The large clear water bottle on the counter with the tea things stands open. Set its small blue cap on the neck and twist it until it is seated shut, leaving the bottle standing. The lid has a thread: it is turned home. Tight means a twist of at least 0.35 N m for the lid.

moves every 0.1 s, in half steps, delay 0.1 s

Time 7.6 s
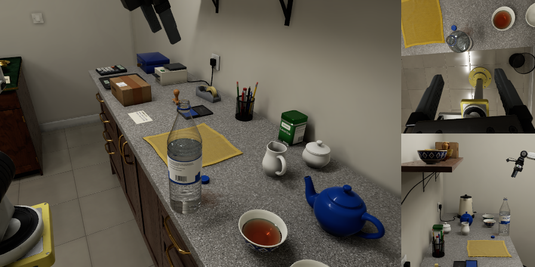C528 R485517378531591528550509414068

hold
R507506510498492494500
R518518528495478483500
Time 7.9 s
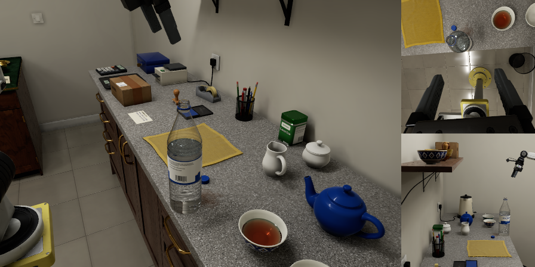C528 R485517378531591528550509414068

R531534549491460469500
R542548567485446456500
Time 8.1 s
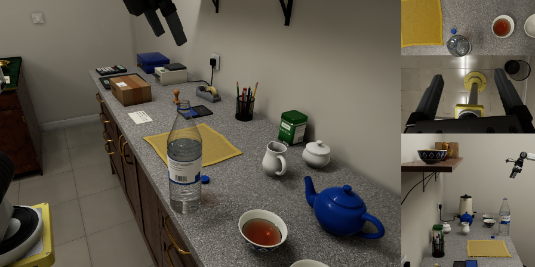C528 R487519381536589529559502420068

R550556579479436450500
R550560586474434447500
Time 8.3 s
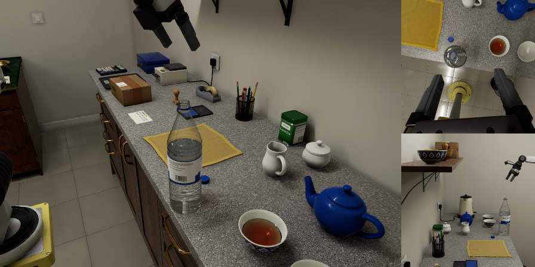C528 R492525389544584532574487434068

R547564584470434448500
R547568584467434449500
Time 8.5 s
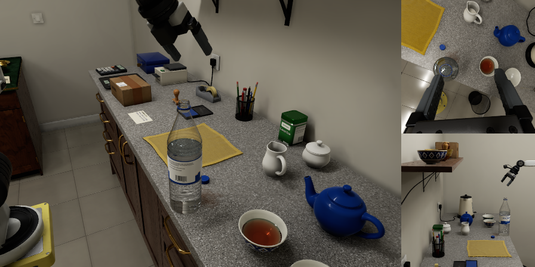C528 R497531398551579535583467455068

R544572581463436450500
R540576580458436454500
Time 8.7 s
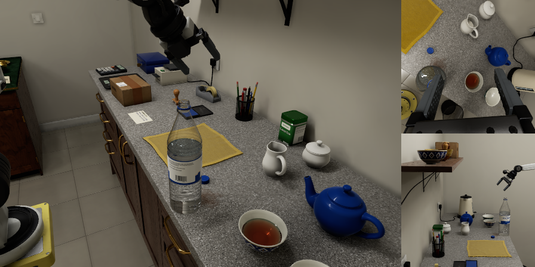C528 R501536404555575537584452474068

R532584576453436459500
R529590571450436464500
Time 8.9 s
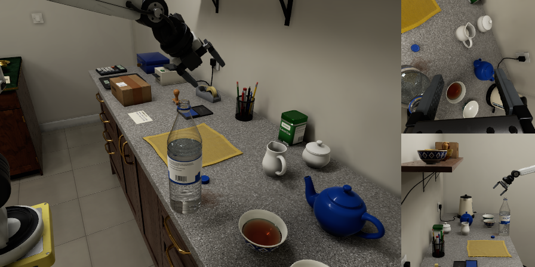C528 R506546414558571540575434508068

R521598565448436471500
R514604556444436481492
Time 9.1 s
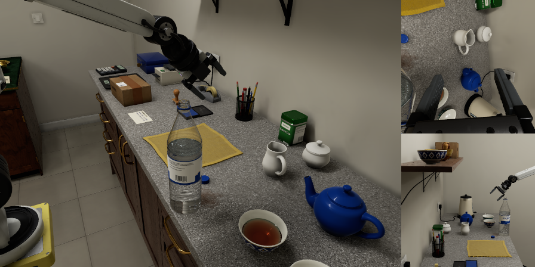C528 R509556421558571540561430536068

R507612546443438489500
R502618535443438498492
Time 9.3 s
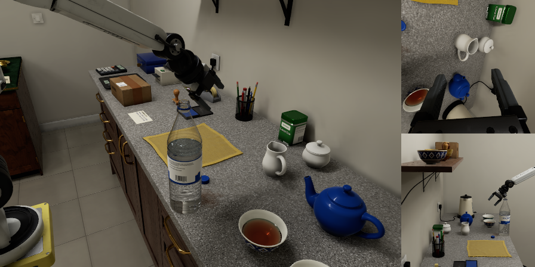C528 R510564426555574539550434556060

R497624526443438504500
R492626517445440510492
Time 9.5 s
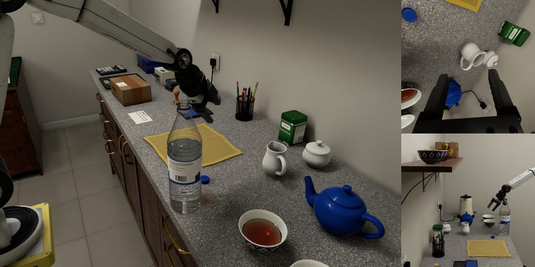C528 R510579431546583532530451582052

R488628508447442517500
R486628502448444523500
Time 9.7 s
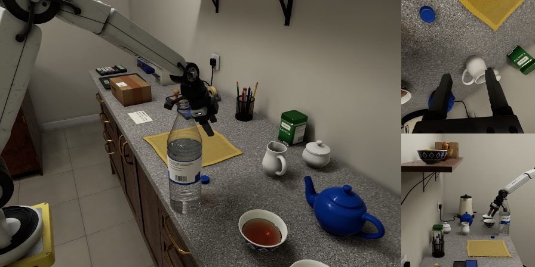C528 R509593432536590524513470595044

R484626494450446527500
R482618489453448530500
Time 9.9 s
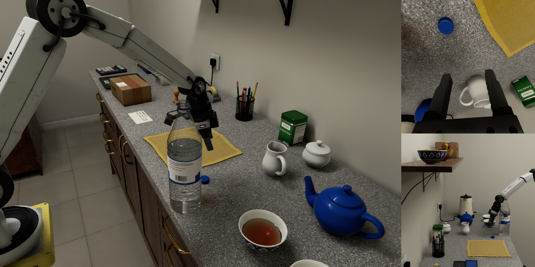C528 R507606432524596512495489599044

R484594488463458530500
R487566489474470524500
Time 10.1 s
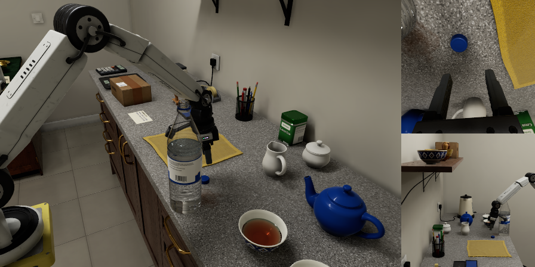C528 R506615431515599502482501598044

R491536492484482515500
R495514497
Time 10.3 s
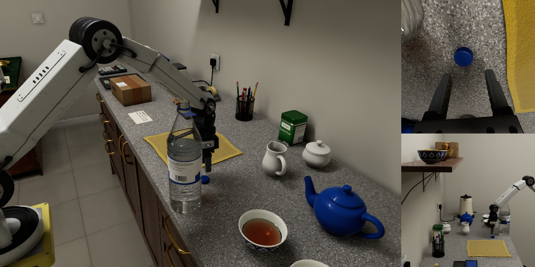C528 R504624430504600492468509594044

hold
hold
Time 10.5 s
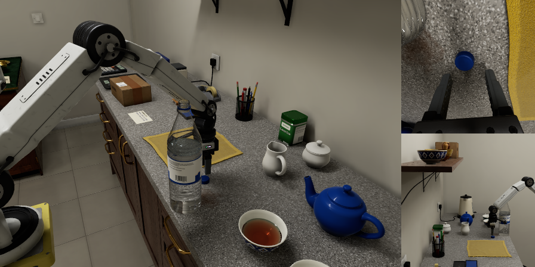C528 R504625430503599490466511594044

R501502498
R502520491
R502540485
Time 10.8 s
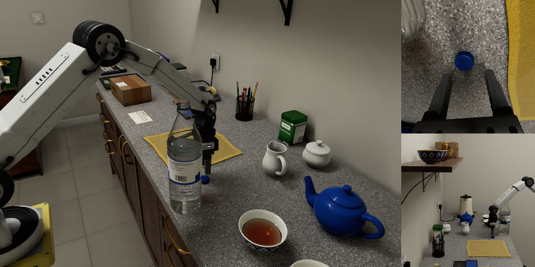C528 R504625429503599490467510594044

R502544485
R502538491
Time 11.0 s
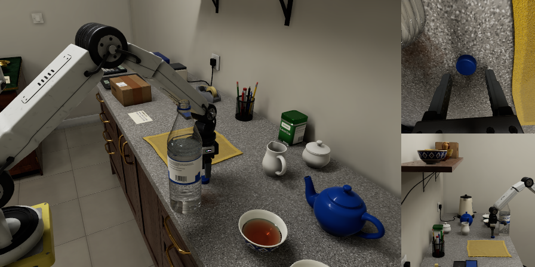C528 R504629428503599490467510594044

R501522498
hold
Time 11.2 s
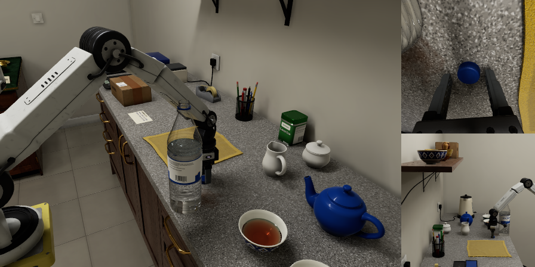C528 R504633427503599490467510594044

R500500500
R500500500500500500460
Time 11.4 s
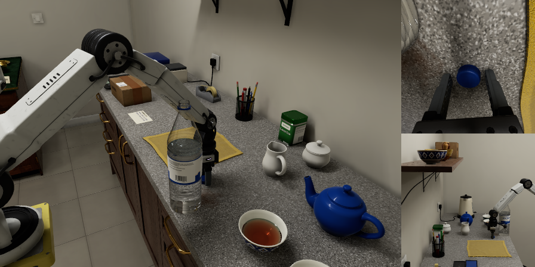C528 R504634427503599490467510594044

R500500500500500500460
R500500500500500500462
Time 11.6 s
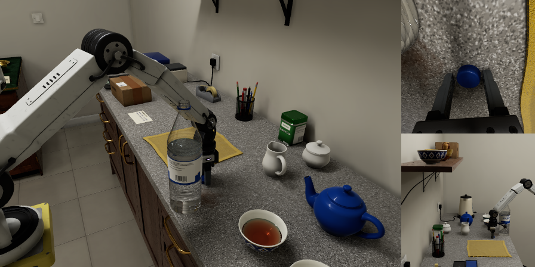C528 R504634427503599490467510594038

hold
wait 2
R503474503
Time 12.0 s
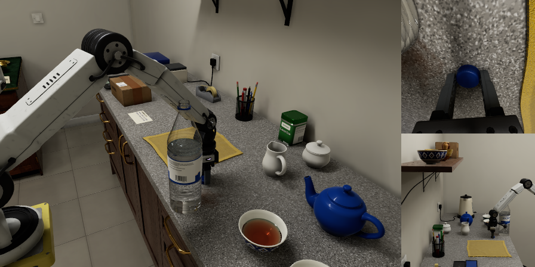C528 R504634427503599490467510594031

R504446505
R504410507
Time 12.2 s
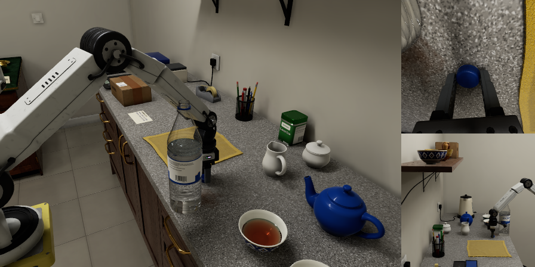C528 R505630427504599490467510594031

R501388504500498500500
R499370498500494500500
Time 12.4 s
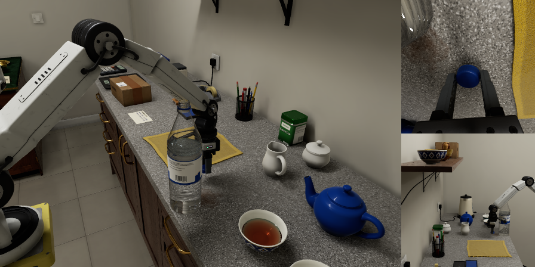C528 R505620428504599490467510594031

R495368491501488502500
R494366487501480502500
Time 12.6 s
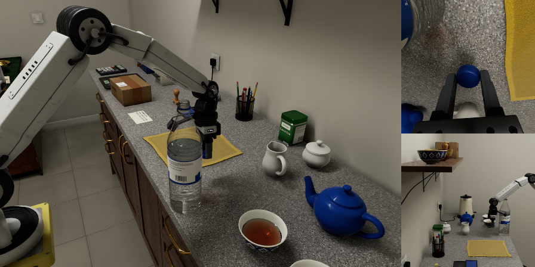C528 R505607428504599491464510593031

R494368485501472504500
R491370484501458504500
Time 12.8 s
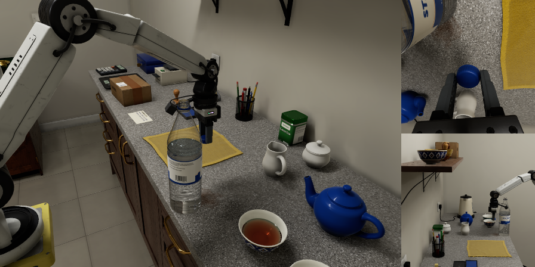C528 R504593426504600491456509590031

R488376481502442506500
R487386477502426506500
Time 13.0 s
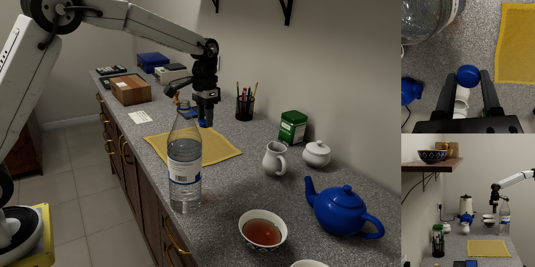C528 R503583425503600492447508584031

R486398475504414505500
R486416473504408505500
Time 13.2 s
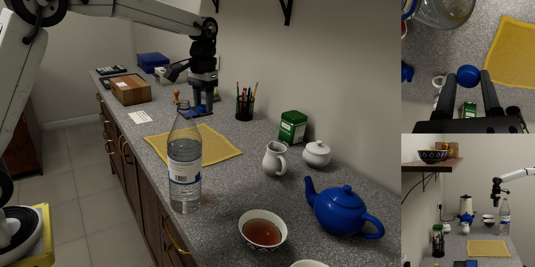C528 R502571422503600494427506568031

R485432471503408503500
R483446471503408503500
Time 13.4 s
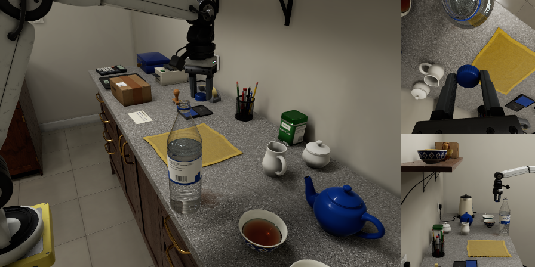C528 R500560419503600497406504533031

R483456470504406501500
R483468470504406501500
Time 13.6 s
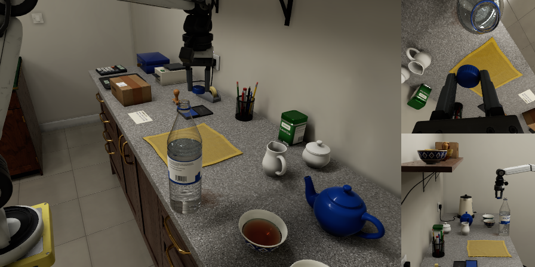C528 R498554416503600499400503501031

R482476468504406499500
R482484468504408499500
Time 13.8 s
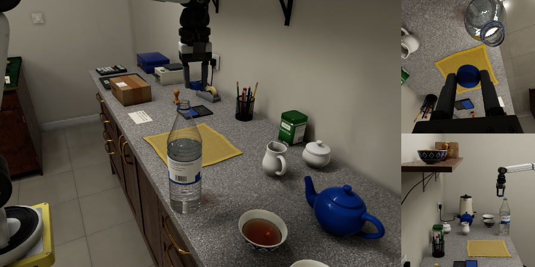C528 R497551413503600502405503468031

R482492468505408496500
R482498468505410496500
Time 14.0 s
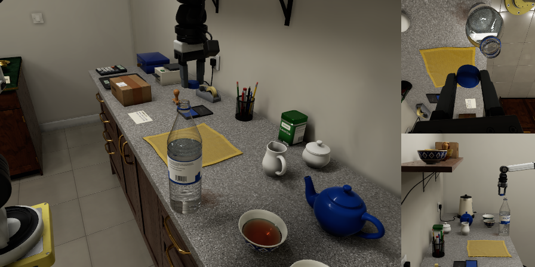C528 R495550409502600504420504440031

R482504468505410494500
R483508470505414494500
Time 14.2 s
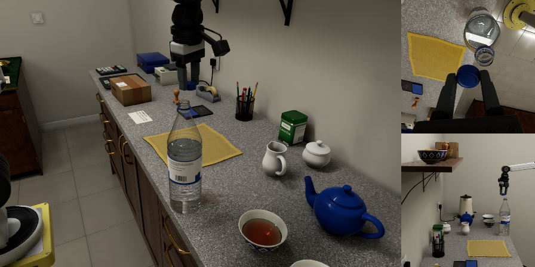C528 R493550406502600507443507418031

R487510477503434495500
R491508484503456495500
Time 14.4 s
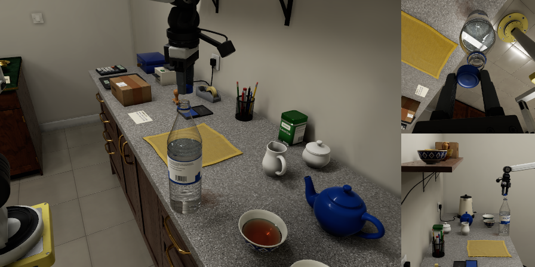C528 R491551403502600509470509405031

R496504493501478498500
hold
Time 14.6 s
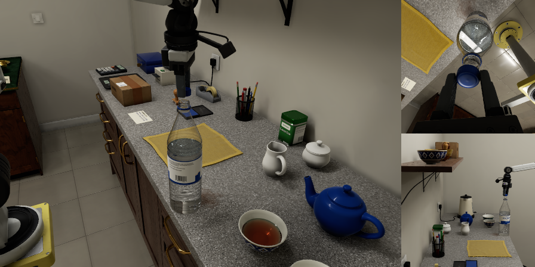C528 R490551401502599510482510402031

R500500500500498500500
hold
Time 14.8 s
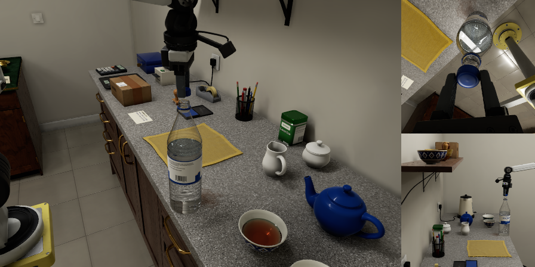C528 R490551401502599510484511402031

hold
R500502500
R499510498
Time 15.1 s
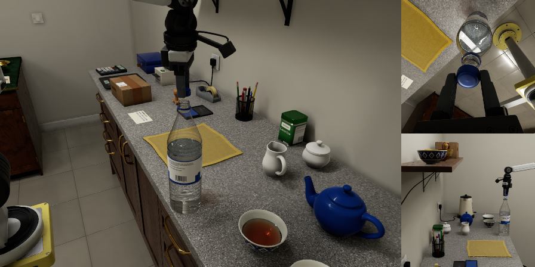C528 R490551401502599510484511402031

R499520498
R499524498
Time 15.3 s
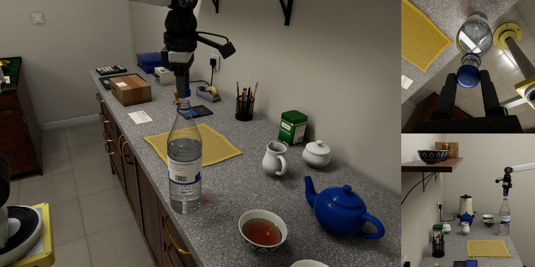C528 R490552401502599510484511402031

R500522500
R500516500
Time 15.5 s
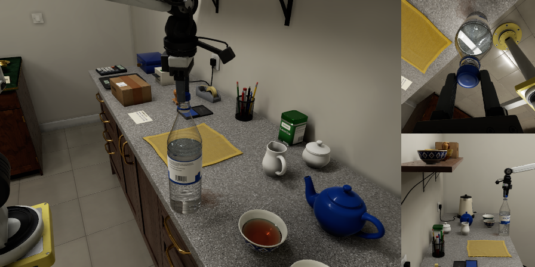C528 R490555401502599510484511402031

R500512500
hold
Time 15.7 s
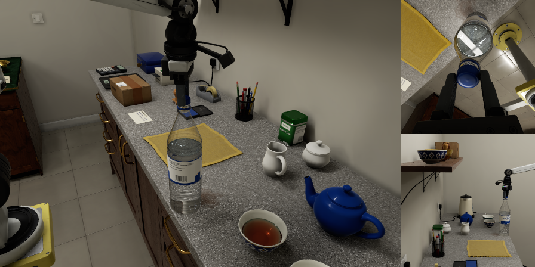C528 R490556401502599510484511402031

R500504500
hold
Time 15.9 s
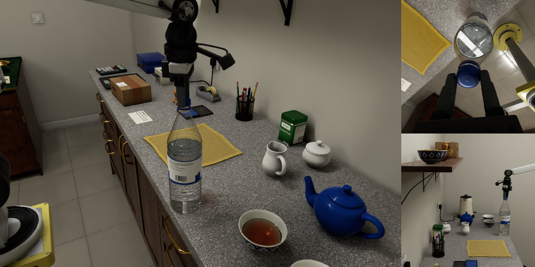C528 R490557401502599511484511402031

hold
R500508500494500502500
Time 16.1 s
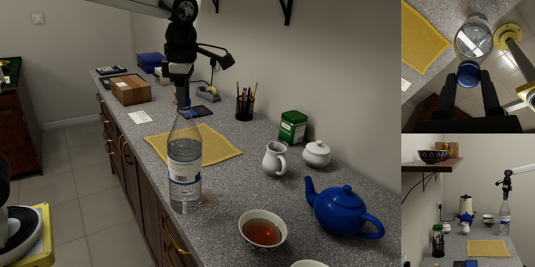C528 R490557401502599511484511402031

R500512500482500503500
R500518500478514504500
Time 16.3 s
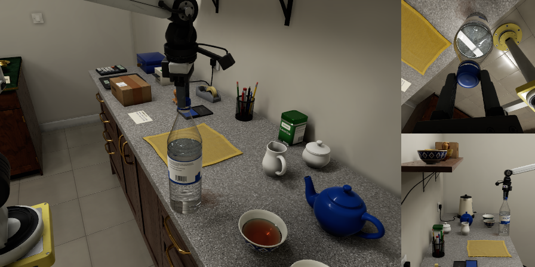C528 R490557401502599510484511402031

R500500500502500499500
hold
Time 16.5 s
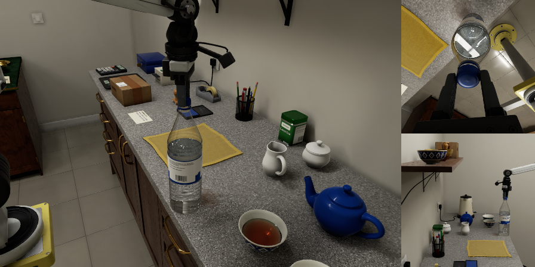C528 R490557401501600504481504402031

hold
hold
